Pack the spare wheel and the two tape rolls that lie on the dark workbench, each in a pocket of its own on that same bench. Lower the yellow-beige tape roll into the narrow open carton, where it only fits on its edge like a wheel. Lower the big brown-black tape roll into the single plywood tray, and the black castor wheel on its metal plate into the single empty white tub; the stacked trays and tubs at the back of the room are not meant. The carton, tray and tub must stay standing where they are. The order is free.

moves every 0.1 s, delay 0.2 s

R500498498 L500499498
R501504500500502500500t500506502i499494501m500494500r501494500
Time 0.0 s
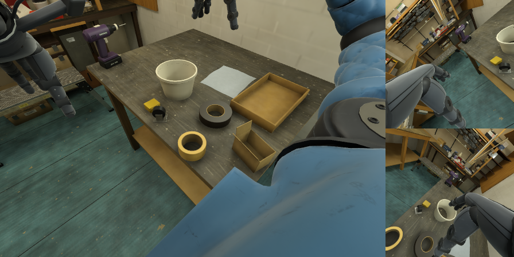C549 R514537372500600500431500573096t517487622i529606624m506607625r482607621e590536340 L436553316500600500569500427096t517513622i529394623m506393625r482393621e399515240

R502514504500504500500t500511502i499489501m500488500r501488500
R504526509500507500500t500511501i499489501m500488500r501488500
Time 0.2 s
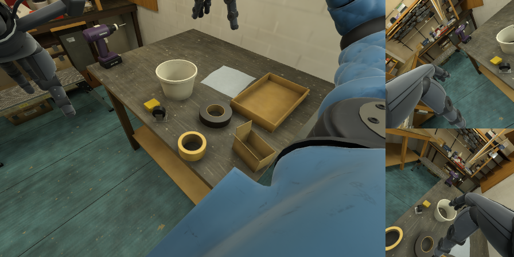C549 R514538372500600500432500574096t517488622i529605624m506606625r482606621e591537340 L436553316500600500569500427096t517513622i529394623m506393625r482393621e399515240

R506536513500510500500t500512500i499488500m500488500r501489500
R508542515501512500500t500510500i499488500m500488500r501488500
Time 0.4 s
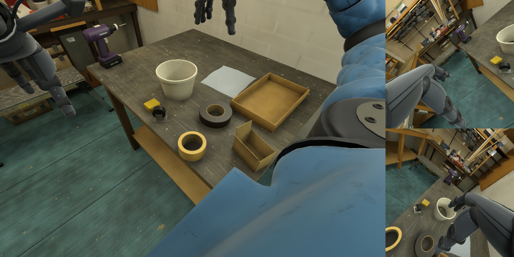C549 R515543375500600500436500577083t517497624i528596625m506597625r483596621e593537338 L436553316500600500569500427096t517513622i529394623m506393625r482393621e399515240

R508546516501513500500t500511500i499490500m500489500r501489500
R508547516500514500500t500511500i500495500m500497500r501494500
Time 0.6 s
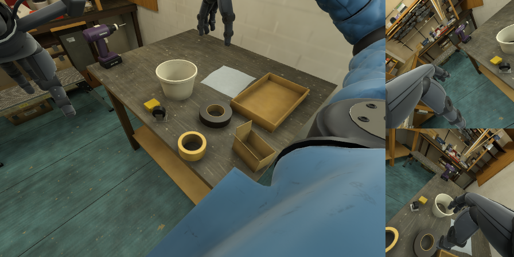C549 R517553378500600500443500582070t517503624i527589625m506590625r484590621e597538335 L436553316500600500569500427096t517513622i529394623m506393625r482393621e399515240

R508547517500514500500t500502500m500499500r500499500
R507547517501513500500t500504500i500497500m500498500r500499500
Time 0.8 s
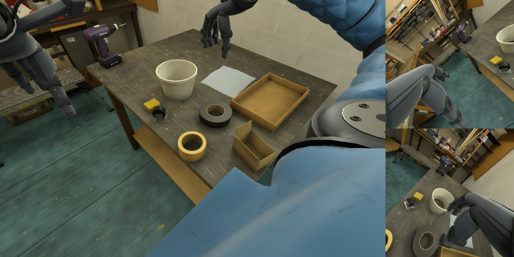C549 R518564382500600500452501588058t517509624i527584625m506585625r484584621e600538333 L436553316500600500569500427096t517513622i529394623m506393625r482393621e399515240

R507547517501513500500t501514498i499490499m500493499
R508547517500514500500t500500499i500499500m500498500
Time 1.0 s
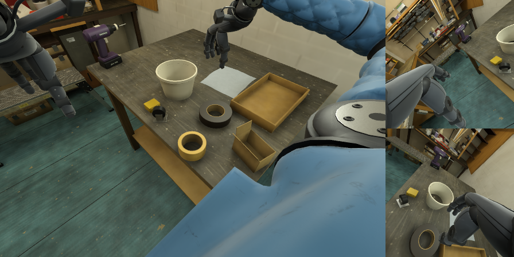C549 R520577388501600500464500593055t517511624i527582625m506584625r484584621e601538332 L436553316500600500569500427096t517513622i529394623m506393625r482393621e399515240

R508547517500514500500t500497500
R507548517501513500500
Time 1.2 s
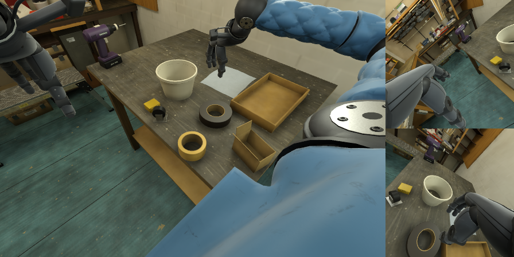C549 R522585391500600499471501596044t518519623i526577624m506581624r484583621e600540333 L436553316500600500569500427096t517513622i529394623m506393625r482393621e399515240

R508548516501513500500
R507545514501513500500i500501500
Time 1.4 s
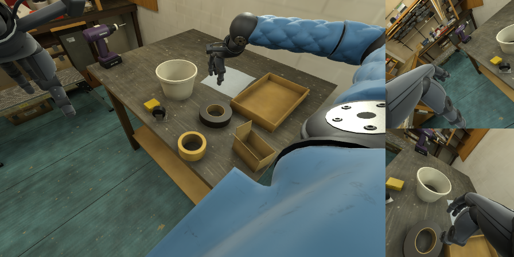C549 R523597395500600500481500598054t517512623i527582625m506583625r484583621e598542334 L436553316500600500569500427096t517513622i529394623m506393625r482393621e399515240

R506541512501512500500
R504534508501510500500
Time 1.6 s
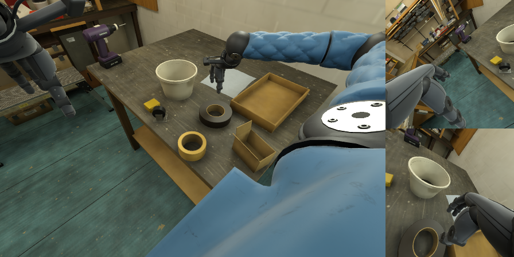C549 R525607398500600500491500600055t517511624i527582625m506583625r484583621e596545336 L436553316500600500569500427096t517513622i529394623m506393625r482393621e399515240

R502525503500507500500
R500513500500504500500
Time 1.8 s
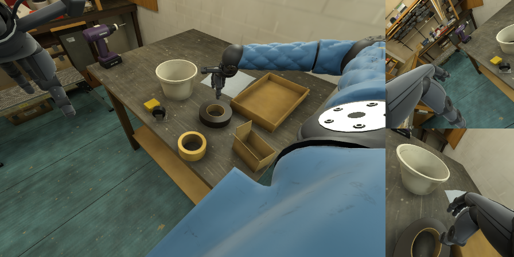C549 R526615401500600500499500600055t517511624i527582625m506583625r484583621e593548338 L436553316500600500569500427096t517513622i529394623m506393625r482393621e399515240

R500504499
hold
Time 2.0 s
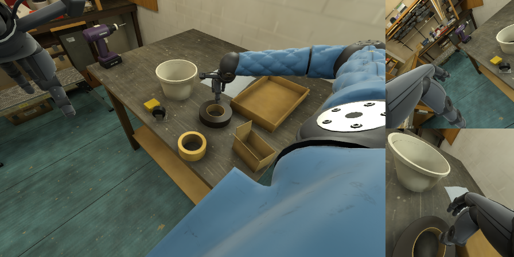C549 R526619401500600500503500600055t517511624i527582625m506583625r484583621e592550338 L436553316500600500569500427096t517513622i529394623m506393625r482393621e399515240

hold
hold
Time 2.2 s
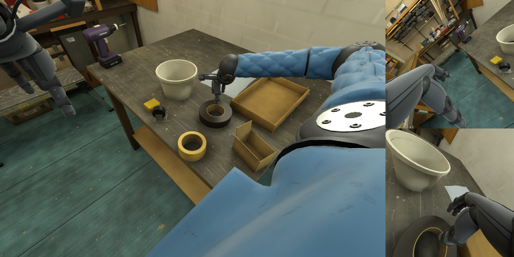C549 R526620401500600500503500600055t517511624i527582625m506583625r484583621e592550338 L436553316500600500569500427096t517513622i529394623m506393625r482393621e399515240

hold
R500497499
R500496498
R500496497
hold
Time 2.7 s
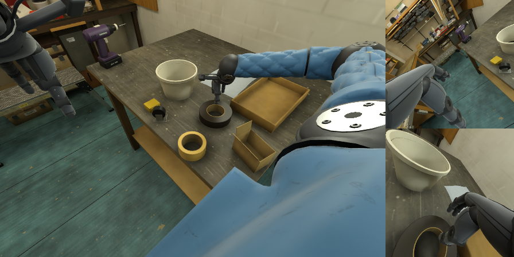C549 R526619401500600500503500600055t517511624i527582625m506583625r484583621e592550338 L436553316500600500569500427096t517513622i529394623m506393625r482393621e399515240

hold
R500506499
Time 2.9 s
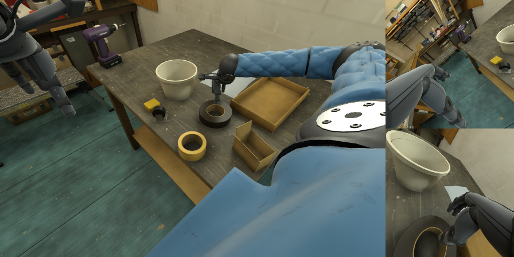C549 R526619401500600500503500600055t517511624i527582625m506583625r484583621e592549338 L436553316500600500569500427096t517513622i529394623m506393625r482393621e399515240

R499515500
R499521500e493506504
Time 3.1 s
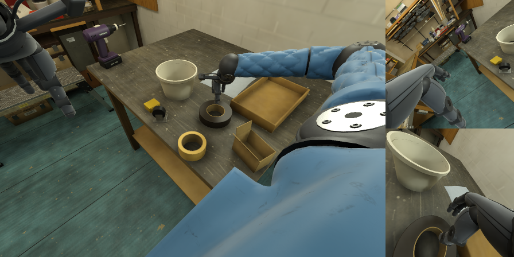C549 R526619401500600500503500600055t517511624i527582625m506583625r484583621e592550338 L436553316500600500569500427096t517513622i529394623m506393625r482393621e399515240

R499523499t500503500i500497500m500497500r500497500
R499519499t500505500i500495500m500495500r500495500
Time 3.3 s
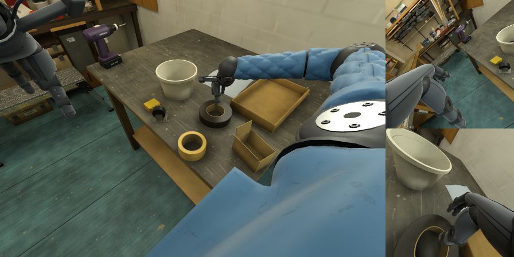C549 R526624401500600500503500600055t517511624i527582625m506583625r484583621e591551339 L436553316500600500569500427096t517513622i529394623m506393625r482393621e399515240

R500515499m500495500
R500507499i500498500m500499500r500496500
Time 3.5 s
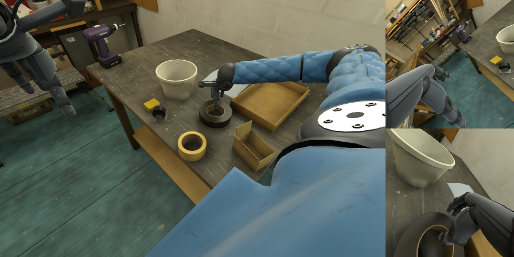C549 R526629401500600500503500600053t517512624i527581625m506582625r484582621e589553340 L436553316500600500569500427096t517513622i529394623m506393625r482393621e399515240

Rt500512498i500494499m500497499r500498500
Rt500501500i500498500m500499500
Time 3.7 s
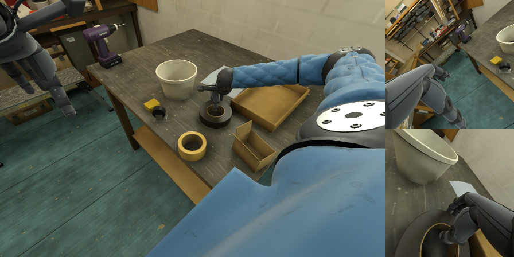C549 R526632401500600500503500600047t517515624i526578625m506579625r485579621e589554340 L436553316500600500569500427096t517513622i529394623m506393625r482393621e399515240

Rt500508499i500494499m500496499r501494500
Rt500499501i500499501m500499501r500497500
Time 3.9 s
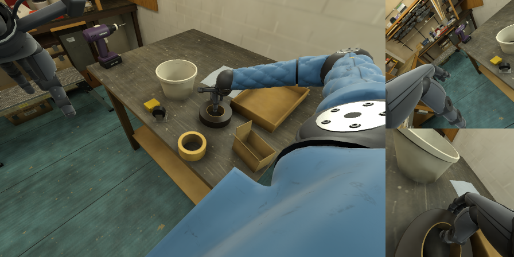C549 R526633401500600500503500600040t517520623i526576624m506578624r485577621e589554340 L436553316500600500569500427096t517513622i529394623m506393625r482393621e399515240

Rt500503500i500496500m500495500r500495500
Rt500502500i500496500r500494500
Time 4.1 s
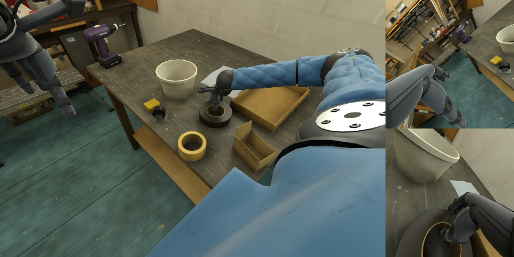C549 R526633401500600500503500600037t517521623i526574624m506576624r485575621e589554340 L436553316500600500569500427096t517513622i529394623m506393625r482393621e399515240

Rt500503500i499494500m500495500
Rt500503500i500499500m500495500r500494500
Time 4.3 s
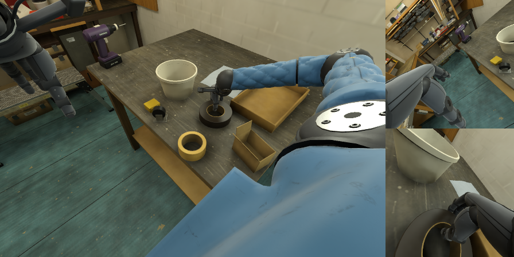C549 R526633401500600500503500600035t517522623i526572625m506574625r485573621e589554340 L436553316500600500569500427096t517513622i529394623m506393625r482393621e399515240

Rt500503500i500501500m500495500r501494500
Rt500498500m500495500r501494500
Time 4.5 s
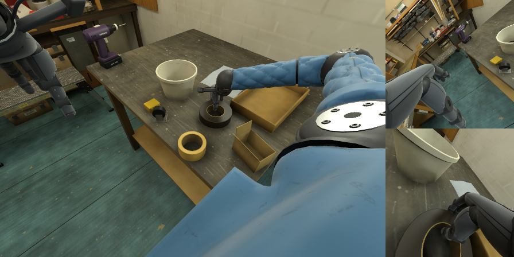C549 R526632401500600500503500600031t517523623i526570625m506571624r486568621e589554340 L436553316500600500569500427096t517513622i529394623m506393625r482393621e399515240

Rt501509498i499492499m500498499r500498500
Rt502523493i499485496m500494497r500498499
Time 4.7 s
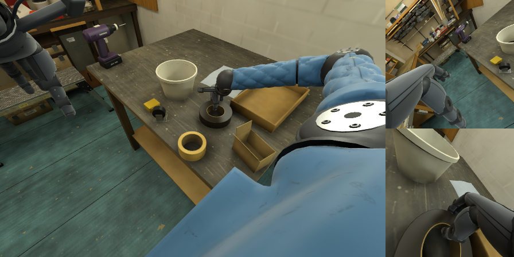C549 R526632401500600500503500600030t517524623i526571625m506570625r486565621e589554340 L436553316500600500569500427096t517513622i529394623m506393625r482393621e399515240

Rt504536486i498479493m500492496r500500499
Rt504534487m500491497r500498499
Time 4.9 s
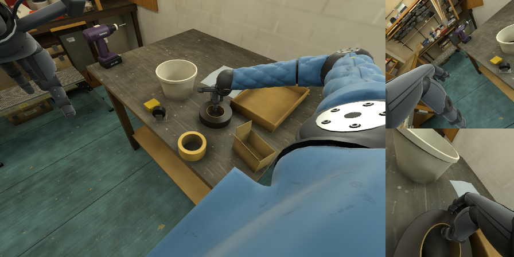C549 R526632401500600500503500600028t517524623i525569625m506569625r486564621e589554340 L436553316500600500569500427096t517513622i529394623m506393625r482393621e399515240

Rt503527491i499484496m500492498r500496499
Rt503523493i499486496m500493498r500496499
hold
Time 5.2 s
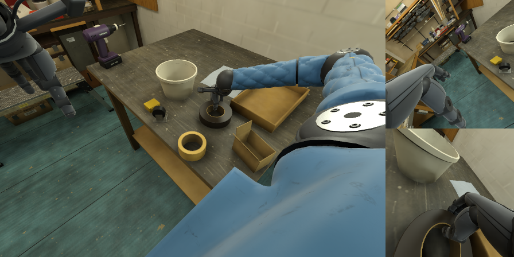C549 R526633401500600500503500600026t517526623i525568625m506569624r486564621e589554340 L436553316500600500569500427096t517513622i529394623m506393625r482393621e399515240

hold
R500487499
R500475499
R501461499t503526492i499485496
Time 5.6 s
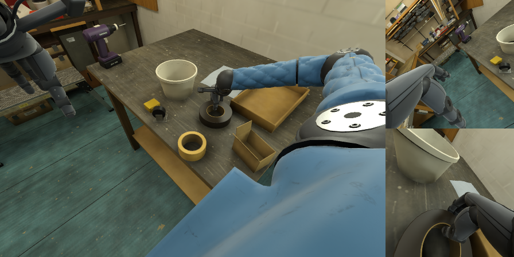C549 R526632401500600500503500600026t517526623i525568624m506569624r486563621e589553340 L436553316500600500569500427096t517513622i529394623m506393625r482393621e399515240

R506453499t503530490i499484496m500493498
R521458504t504533487i499482494m500492497r500497499
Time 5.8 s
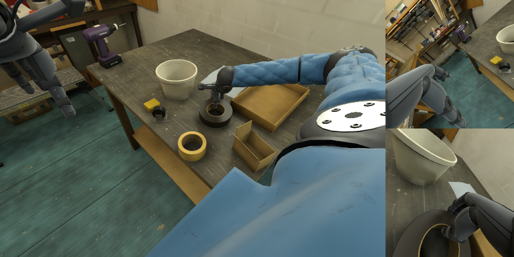C549 R526626401500600500503500600026t517525623i525568624m506568624r486562621e591551339 L436553316500600500569500427096t517513622i529394623m506393625r482393621e399515240

R538472508t504535486i498480494m500491497
R549488510
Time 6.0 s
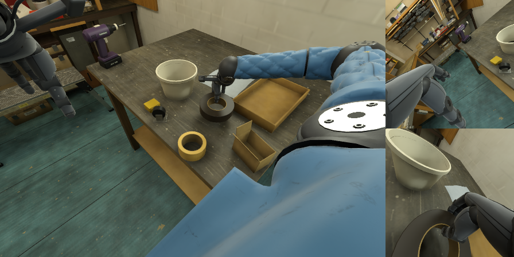C549 R528616402500600501502499600026t517525623i525568625m506568624r486562621e595546337 L436553316500600500569500427096t517513622i529394623m506393625r482393621e399515240

R552498511
R552502511
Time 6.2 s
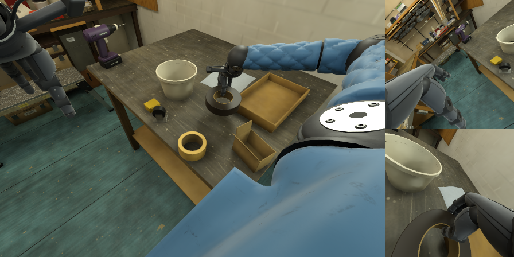C549 R537612404500600501503499600026t517525623i525568624m506568624r486562620e600542333 L436553316500600500569500427096t517513622i529394623m506393625r482393621e399515240

R552503511
R552503511
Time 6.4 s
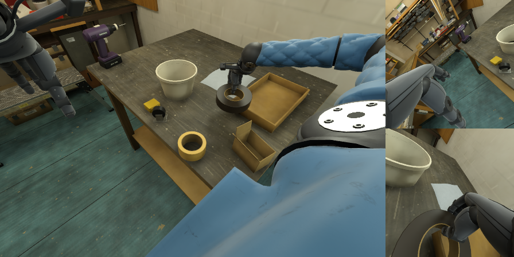C549 R549613407500600500503500600026t517525623i525568625m506568624r486562620e603538329 L436553316500600500569500427096t517513622i529394623m506393625r482393621e399515240

R552505511
R551507511
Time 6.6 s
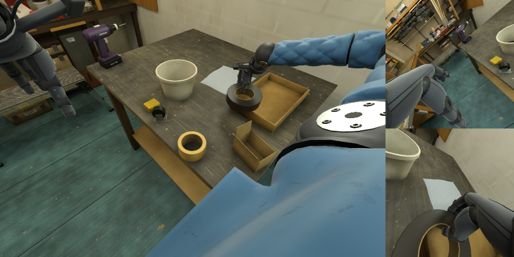C549 R560614410500600500502500600026t517525623i525568625m506568624r486562620e605536326 L436553316500600500569500427096t517513622i529394623m506393625r482393621e399515240

R546512509
R529521505
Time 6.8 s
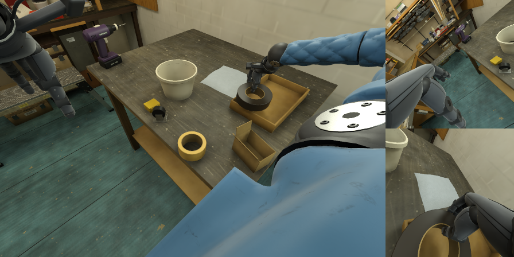C549 R572616413500600500502500600026t517525623i525568625m506568624r486562620e606535325 L436553316500600500569500427096t517513622i529394623m506393625r482393621e399515240

R510528500
R500525498
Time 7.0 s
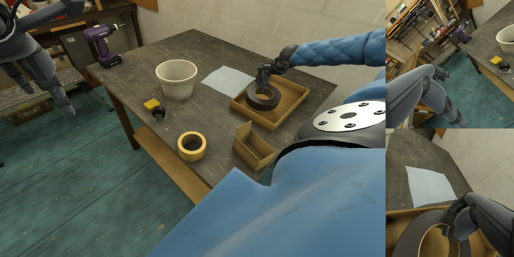C549 R581620415500600500503500600026t517525623i525568625m506568624r486562620e606536326 L436553316500600500569500427096t517513622i529394623m506393625r482393621e399515240

R498517498t503527491i499485495m500493498r500498500
R499507498t501509498i500495499m500498500r500499500
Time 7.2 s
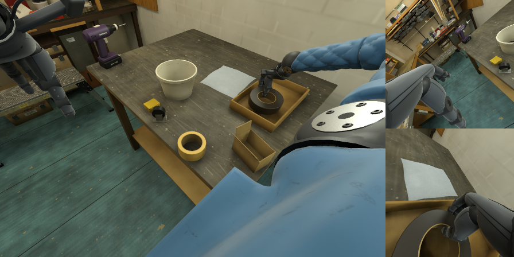C549 R582627415500600500502500600026t517525623i525568625m506568624r486562620e604538328 L435553316500600500569500427096t517513622i529394623m506393625r482393621e399515240

Rt500499500i500501500m500500499r500500499
Rt500498500m500501499r500501499
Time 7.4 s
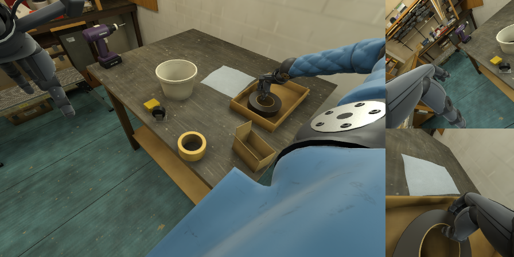C549 R582630415500600500502500600026t517526623i525568625m506568624r486563621e603539329 L436553316500600500569500427096t517513622i529394623m506393625r482393621e399515240

R499499498t500498500i500501500m500501499r500502500
Rt500498500i500502500m500502500r500503500
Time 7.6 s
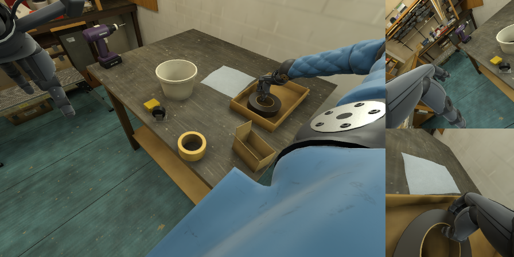C549 R582630415500600500503500600029t517524623i526570625m506569624r486564621e603539329 L436553316500600500569500427096t517513622i529394623m506393625r482393621e399515240

Rt500494500i501505500m500506501r499507500
Rt500491500i501508500m500509501r499511500
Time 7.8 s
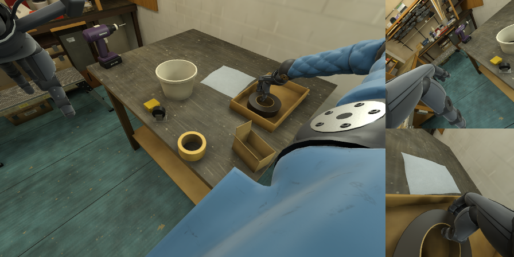C549 R582630415500600500503500600031t517523623i526570625m506570624r486565621e603540329 L436553316500600500569500427096t517513622i529394623m506393625r482393621e399515240

Rt500493500i501506500m500506500r499511500
Rt500497500
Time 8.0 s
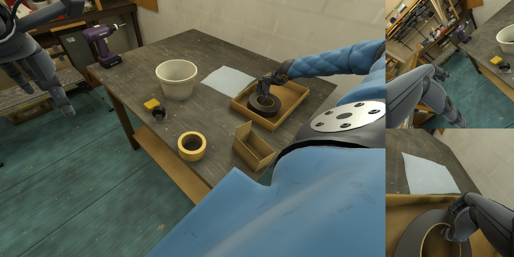C549 R582631415500600500503500600040t517518623i526574625m506575625r485571621e603540329 L436553316500600500569500427096t517513622i529394623m506393625r482393621e399515240

hold
Rt500501500
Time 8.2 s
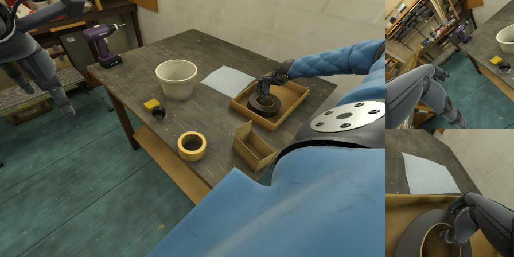C549 R582631415500600500503500600046t517515623i526578625m506578624r485577621e603540329 L436553316500600500569500427096t517513622i529394623m506393625r482393621e399515240

R500498498
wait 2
R499487498t500497500i500503499m500503500r500503500
R497476497
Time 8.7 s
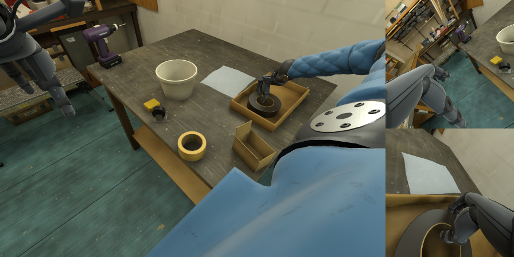C549 R582631415500600500503500600045t517516623i526578625m506578624r485578621e603539329 L436553316500600500569500427096t517513622i529394623m506393625r482393621e399515240

R488467495t500497500i500503500e508492491
R476465492
